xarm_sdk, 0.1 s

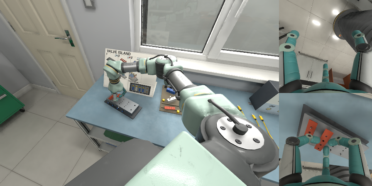R 575 -239 828, 2 0 -100, -96 -28 -2, 20, tips 0 -24 134, 12 9 131, -12 9 131. L 310 330 1097, 0 0 -100, 0 -100 0, 142, tips 0 82 147, 71 -41 147, -71 -41 147. Base. Head -38 46. Camera 90 -48 1391, 55 -43 -72, -61 -79 0
right.set_servo_cartesian([575.2, -238.7, 827.9, -178.7, -0.6, -73.8])
right.set_gripper_position(121)
right.move_thumb(0.0, -23.8, 133.6)
right.move_index(12.3, 9.2, 131.2)
right.move_middle(-11.9, 9.2, 130.9)
left.set_servo_cartesian([310.0, 330.5, 1097.0, 179.9, 0.1, 0.0])
left.set_gripper_position(850)
left.move_thumb(0.0, 82.0, 146.6)
left.move_index(71.1, -41.0, 146.5)
left.move_middle(-71.1, -41.0, 146.5)
base.move(0.0, 0.0, 0.0)
head.move(-37.8, 45.7)

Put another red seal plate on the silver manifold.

right.set_servo_cartesian([573.4, -239.5, 826.3, -174.7, -1.0, -71.8])
right.set_gripper_position(32)
right.move_thumb(0.0, -18.1, 130.7)
right.move_index(11.2, 6.2, 129.9)
right.move_middle(-10.8, 6.3, 129.6)
left.set_servo_cartesian([309.7, 330.3, 1097.1, 179.9, 0.2, 0.0])
base.move(0.1, 0.1, 0.0)
